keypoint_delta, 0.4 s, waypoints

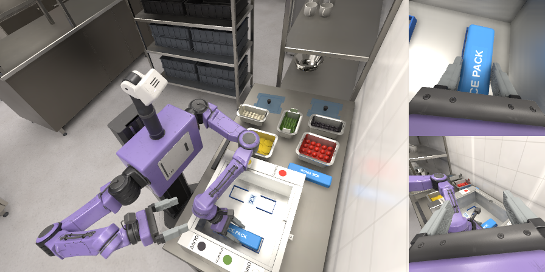R -184 691 263, 91 16 38, 41 -18 -90, 94. L -8 1024 293, 62 71 -33, -46 0 -89, 55. Base. Camera 1072, -12 77 63, 99 15 0

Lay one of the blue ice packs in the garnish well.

R500500500 L500505501504500508495500490 B500500500
